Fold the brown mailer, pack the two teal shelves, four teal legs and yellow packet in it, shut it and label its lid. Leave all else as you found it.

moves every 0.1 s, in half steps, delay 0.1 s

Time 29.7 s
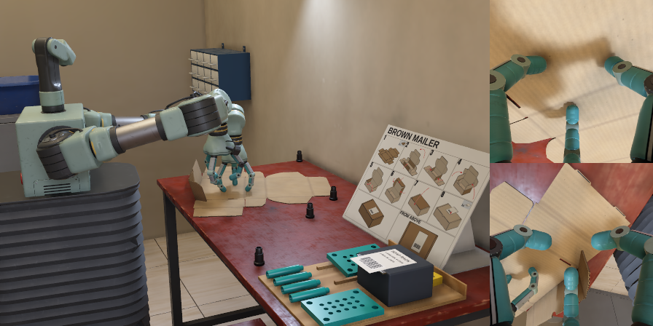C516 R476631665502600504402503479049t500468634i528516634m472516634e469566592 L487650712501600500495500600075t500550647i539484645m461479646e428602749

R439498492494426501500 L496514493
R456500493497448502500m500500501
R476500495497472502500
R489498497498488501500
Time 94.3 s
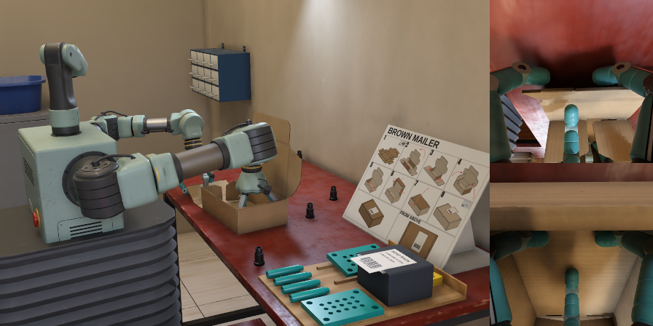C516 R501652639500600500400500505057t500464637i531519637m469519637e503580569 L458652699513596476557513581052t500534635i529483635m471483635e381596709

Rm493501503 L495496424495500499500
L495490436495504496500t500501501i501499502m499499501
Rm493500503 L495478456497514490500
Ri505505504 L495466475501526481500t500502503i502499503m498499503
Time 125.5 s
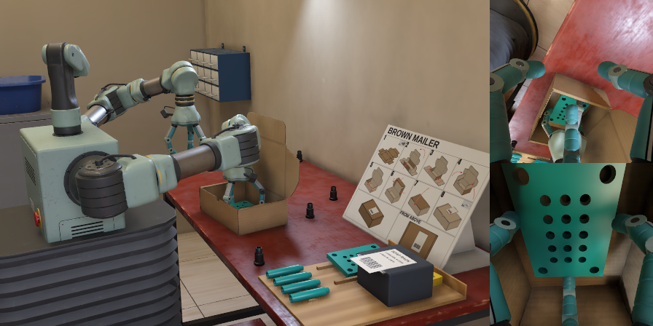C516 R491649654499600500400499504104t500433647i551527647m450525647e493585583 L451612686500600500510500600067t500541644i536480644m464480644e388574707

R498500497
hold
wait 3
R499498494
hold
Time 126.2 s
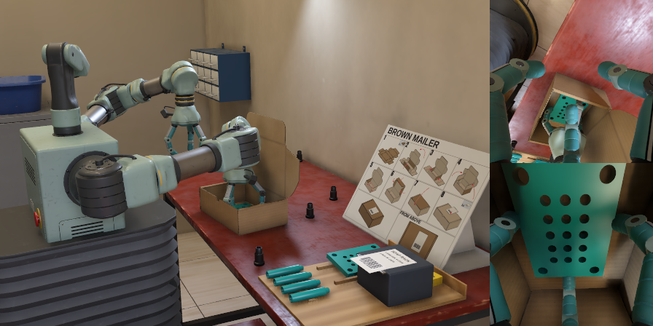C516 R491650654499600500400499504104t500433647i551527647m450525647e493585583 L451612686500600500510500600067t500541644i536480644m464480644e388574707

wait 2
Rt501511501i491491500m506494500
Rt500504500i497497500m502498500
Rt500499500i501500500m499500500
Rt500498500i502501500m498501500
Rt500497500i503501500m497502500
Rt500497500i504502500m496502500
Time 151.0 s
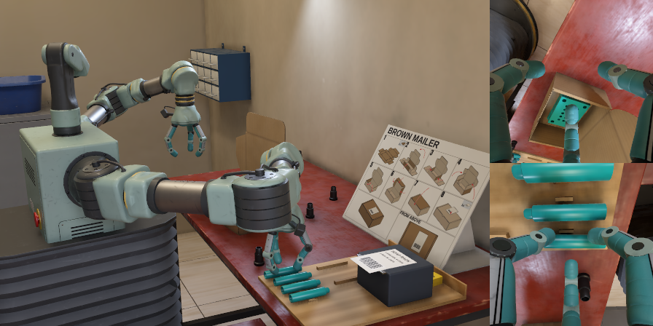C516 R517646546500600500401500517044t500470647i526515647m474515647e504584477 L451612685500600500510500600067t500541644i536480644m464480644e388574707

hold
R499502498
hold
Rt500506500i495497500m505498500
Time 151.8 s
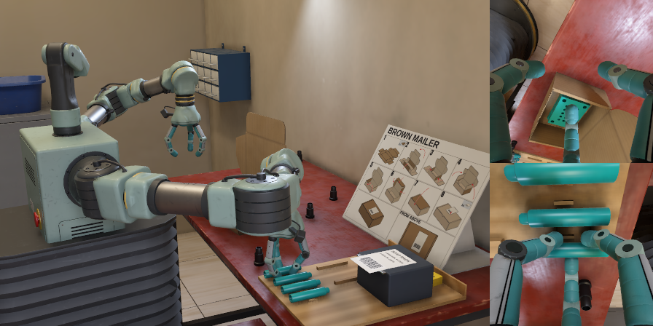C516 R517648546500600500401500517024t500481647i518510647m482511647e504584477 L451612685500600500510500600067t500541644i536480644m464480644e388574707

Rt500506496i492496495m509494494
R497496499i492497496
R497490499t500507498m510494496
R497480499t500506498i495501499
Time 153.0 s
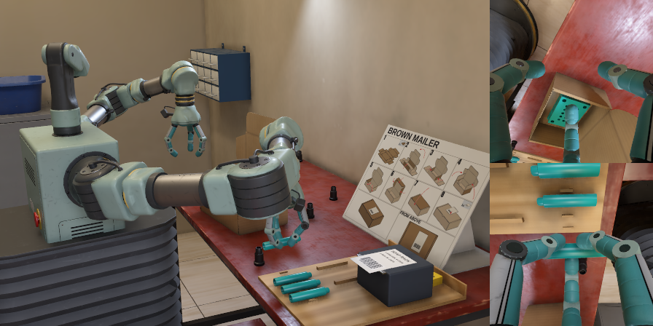C516 R517629546500600501402500517019t500483645i514507645m482511646e503576477 L451612685500600500510500600067t500541644i536480644m464480644e388574707

R499472498
Ri494498497m509495496
hold
hold
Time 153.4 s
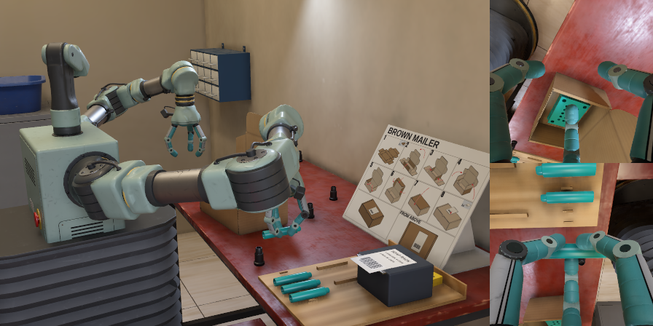C516 R517624546500600500401500517019t500483645i514506644m482511646e503573477 L451612685500600500510500600067t500541644i536480644m464480644e388574707

R489488529
R481480562501496502500e525476558
R477482606504492502500
R480494635509488504500
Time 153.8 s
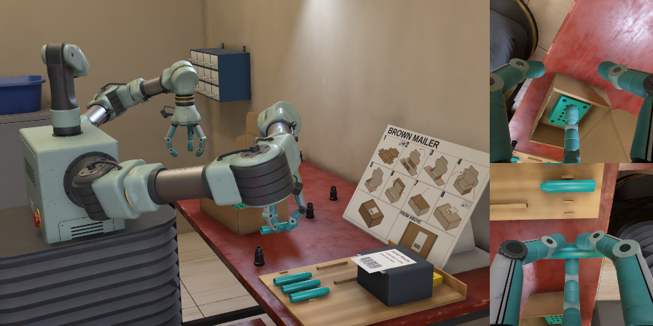C516 R516622552499600501401499516019t500484645i514506644m482511646e504572481 L451612685500600500510500600067t500541644i536480644m464480644e388574707

R480504656512486505500i494500498m509493496
R479508661513486506500t500505498i493499498m510493495
R474508661512486505500t500506497i492499497m511492494
R468506658511488503500t500507496i491498496m513491493
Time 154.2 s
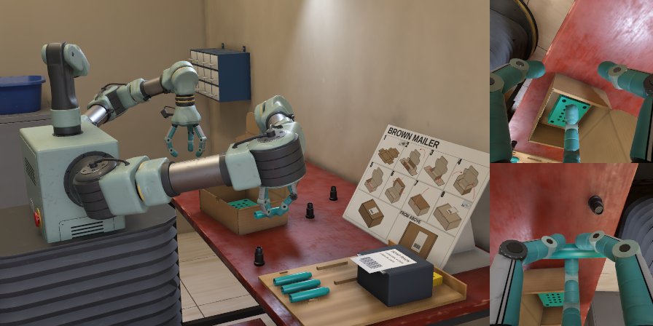C516 R512623578496600506400496508019t500484645i514506644m482511646e512571502 L451612686500600500510500600067t500541644i536480644m464480644e388574707

R457504655508492502500t500507497i490498496m514491493
R446502652505494501500t500505498i491499496
R439500652505496501500m515491492
R435500650i492500496
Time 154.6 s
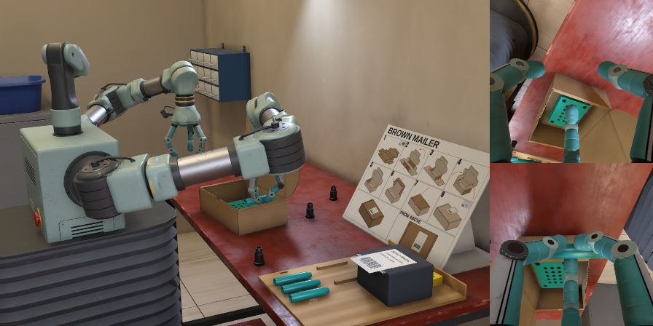C516 R504624609494599510400494502016t500486644i512505644m482510646e514572533 L451612686500600500510500600067t500541644i536480644m464480644e388574707

R432500649
R434500648503498501500
R434500648t500502499i496503499m511494494
R441502644504498500500t500503499i494503499m512493494
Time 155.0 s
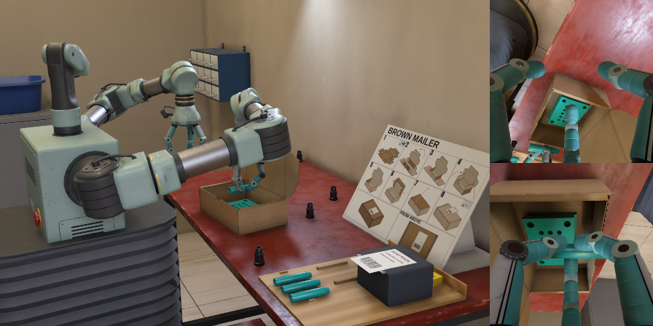C516 R494625632493599511400493501016t500486644i512505643m481510646e509572553 L451612686500600500510500600067t500541644i536480644m464480644e388574707

R456508635t500504498i492502498m514492493
R476516621t500505498i491500497m515491492
R492534593i491500496m516491492
R500552560
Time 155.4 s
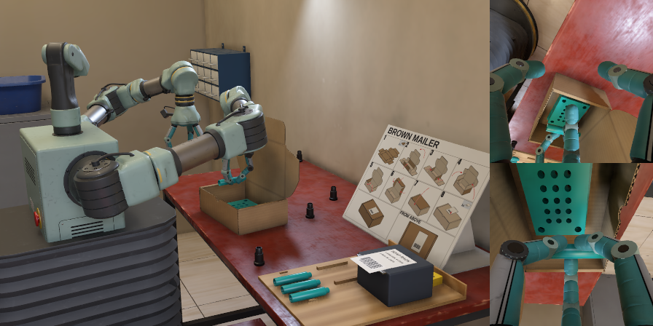C516 R487627655493599511400493501016t500486644i512506644m481510646e497573576 L451612686500600500510500600067t500541644i536480644m464480644e388574707

R503566528m515492492
R503570510i491501497
R500560500t500501500i495503499m511494495
R498546497
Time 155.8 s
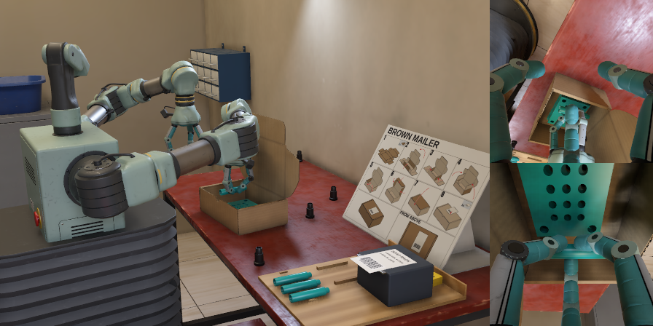C516 R487638661493599512400493501016t500486644i512506644m481510646e492580583 L451612686500600500510500600067t500541644i536480644m464480644e388574707

R500528496i495503499m513493494
R500516496
R501506497
hold
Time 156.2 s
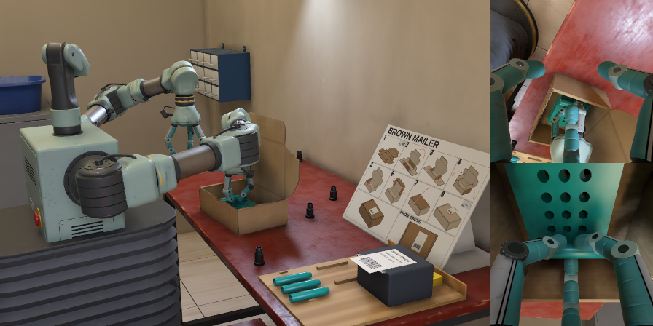C516 R487643661493599512400493501017t500485645i512506644m481510646e493584583 L451612686500600500510500600067t500541644i536480644m464480644e388574707

hold
R498498497
hold
Rt500501499i496502499m510495495
Rt500501500i499501500m504498499
Rt500499500i501500500m499500500
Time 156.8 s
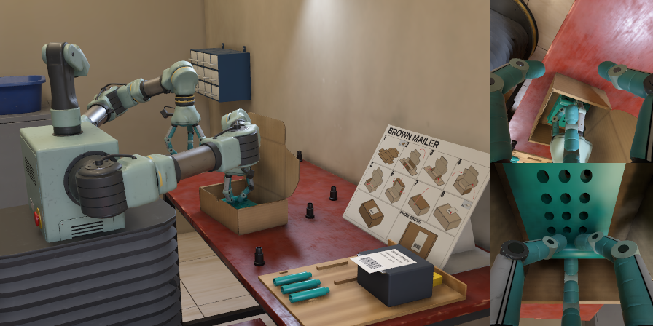C516 R487644661493599512400493501018t500485645i513506644m481511647e493584583 L451612686500600500510500600067t500541644i536480644m464480644e388574707

Rt500498500i502501500m498501500
Rt500496500i503502500m497501499
Rt500495500i504503500m497502499
Rt500492501i507505501m496503500
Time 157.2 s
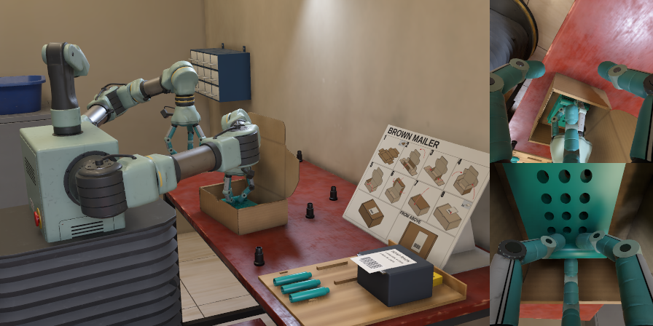C516 R487644661493599512400493501023t500482645i515507644m478512646e493584583 L451612686500600500510500600067t500541644i536480644m464480644e388574707

Rt500492501i507505501m498502500
Rt500494501i506505502
Rm501500500
R499496498
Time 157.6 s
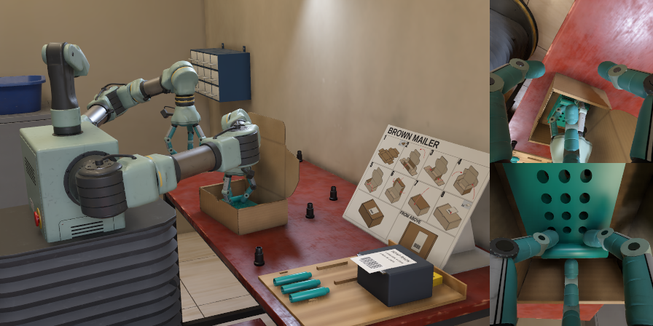C516 R487644661493599512400493501036t500474646i522512646m476514646e493584583 L451612686500600500510500600067t500541644i536480644m464480644e388574707

R499484498t500499501
R498468497
R498438497
R499414491t500498500i502501500m499501500
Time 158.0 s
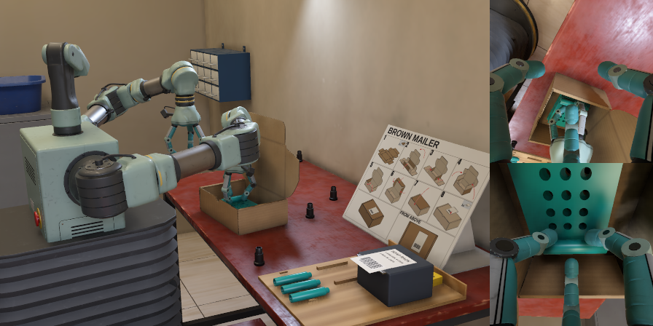C516 R487641661493599512400493501038t500473647i523513646m477514646e493583583 L451612686500600500510500600067t500541644i536480644m464480644e388574707

R500406468
R501416434t500497499i503502500m497501500
R510440394t500498500
R521462367
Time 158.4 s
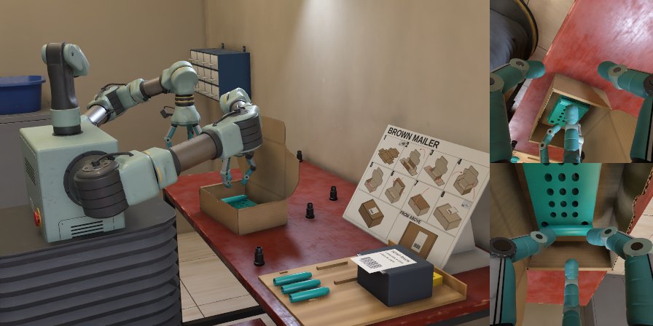C516 R487625653494599513400494501043t500470646i525515647m475515646e498572575 L451612686500600500510500600067t500541644i536480644m464480644e388574707

R537480350e575498368
R547488347
R554492348
R555492349
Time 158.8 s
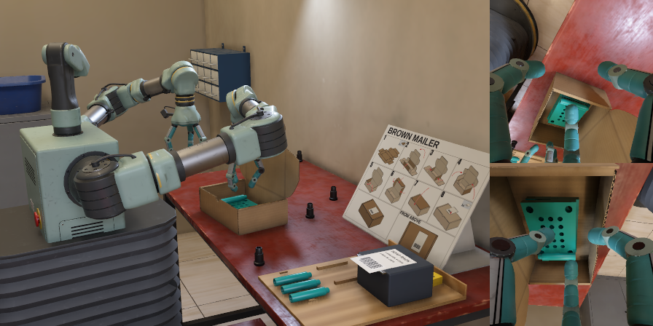C516 R495623628494599513400494501044t500470647i526515647m474515646e510571551 L451612686500600500510500600067t500541644i536480644m464480644e388574707

R554492348
R553492346
R550492345496502500500
R547490347493506500500
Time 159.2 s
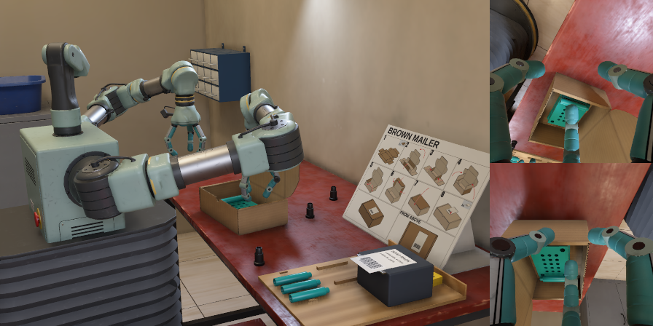C516 R503622605494599513400494501044t500470647i526515647m474515646e514571531 L451612686500600500510500600067t500541644i536480644m464480644e388574707

R542488346489508497500
R539488345489510497500
R536488344488510495500
R536488344490512494500
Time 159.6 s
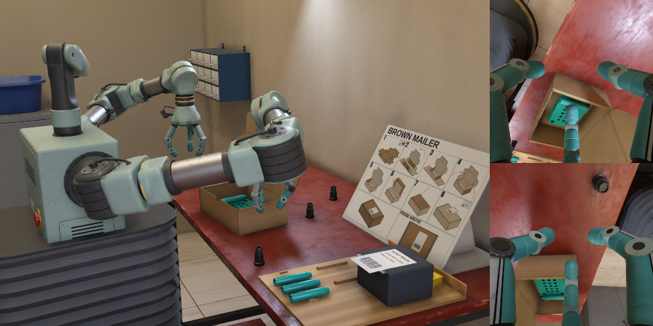C516 R512620575496600508400495507044t500470647i526515647m474515646e511570501 L451612686500600500510500600067t500541644i536480644m464480644e387574707

R537488346490510494500
R536492349490510494500
R533512362491508496500
R531536382492508498500
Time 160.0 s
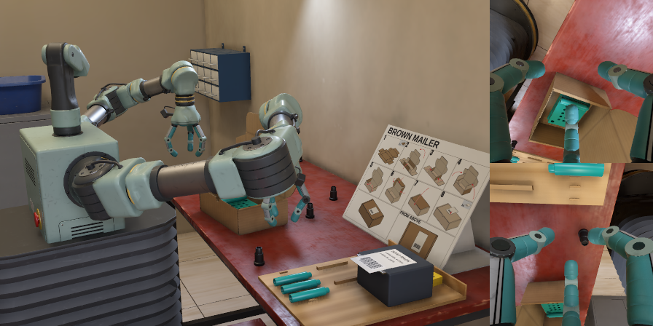C516 R518619550499600503401499513044t500470647i526515647m474515646e503570480 L451612685500600500510500600067t500541644i536480644m464480644e388574707

R525558416
R520566447
R511548475
R504524491499500498500
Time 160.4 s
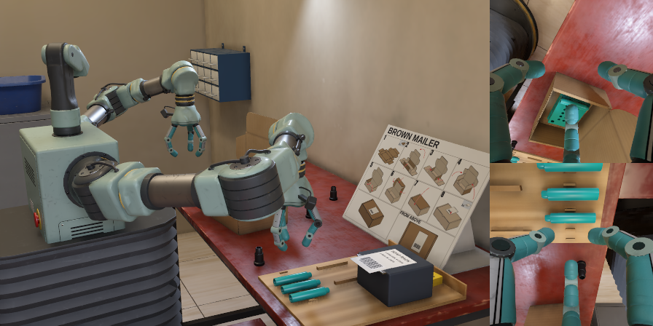C516 R522630538499600500401499515044t500470647i526515647m474515646e499576471 L451612685500600500510500600067t500541644i536480644m464480644e388574707

hold
hold
hold
R498506501
R498518501
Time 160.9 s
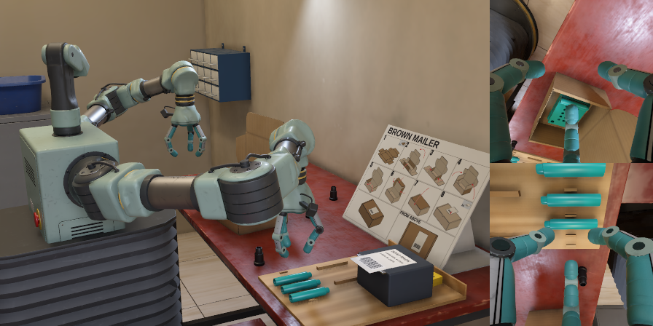C516 R522630538500600500401500515044t500470647i526515647m474515646e499577471 L451612685500600500510500600067t500541644i536480644m464480644e388574707

R497540499
R499554498500498500500
R499560498
R499554498
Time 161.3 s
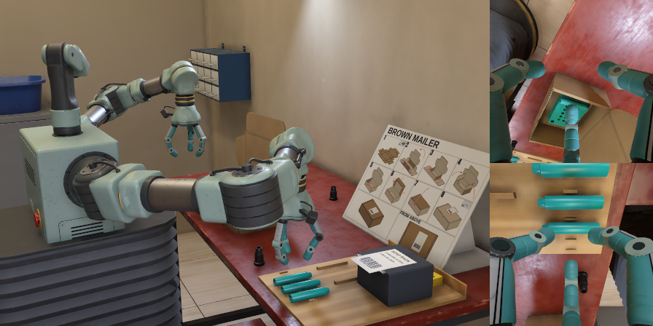C516 R522638538500600500401500514044t500470647i526515647m474515646e500581471 L451612685500600500510500600067t500541644i536480644m464480644e388574707

R497546499
R497538499
R497528499
R497518499
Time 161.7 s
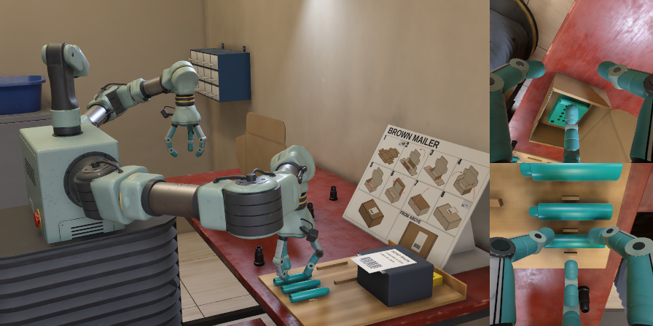C516 R522645538500600500401500514044t500470647i526515647m474515646e500583471 L451612685500600500510500600067t500541644i536480644m464480644e388574707

R497510499
hold
hold
hold
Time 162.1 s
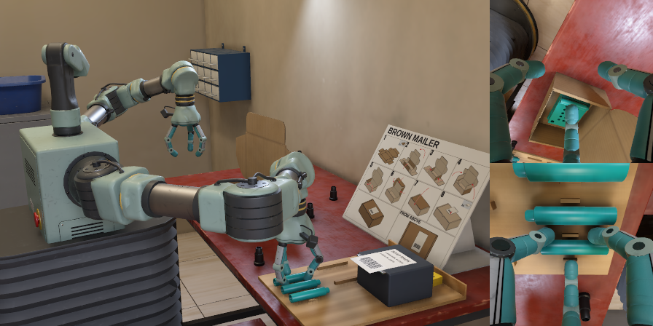C516 R522648538500600500401500514044t500470647i526515647m474515646e500585471 L451612685500600500510500600067t500541644i536480644m464480644e388574707

Rt500509500i493496500m507497501
Rt500513500i490494500m510495501
Rt500513500i490494500m510494500
Rt500506500i491495500
Ri495497499m501499499
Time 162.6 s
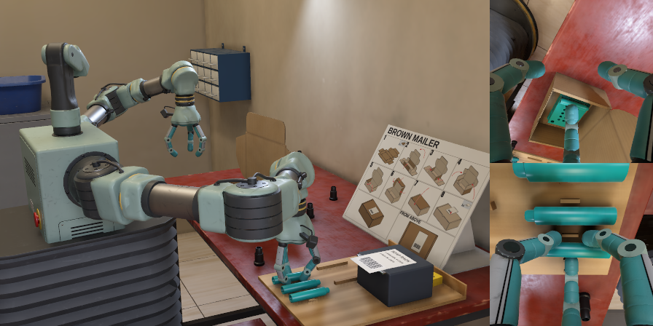C516 R522648538500600500401500514024t500481647i518510647m481511647e500585471 L451612685500600500510500600067t500541644i536480644m464480644e388574707

Rt500504498i497499498m504498498
Rt500508496i493497496m509495496
Rt500512495i489495494m515491493
R500494500t500511495i488494494m517489491
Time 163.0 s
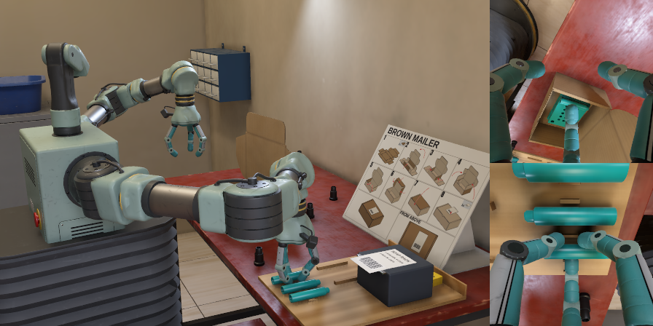C516 R522648538500600500401500514021t500483646i515508646m482511647e500585471 L451612685500600500510500600067t500541644i536480644m464480644e388574707

R500488500i490497495
R499474498t500505498i497504500m510490495
R497460499i498507501
R497444499t500503499m510489494
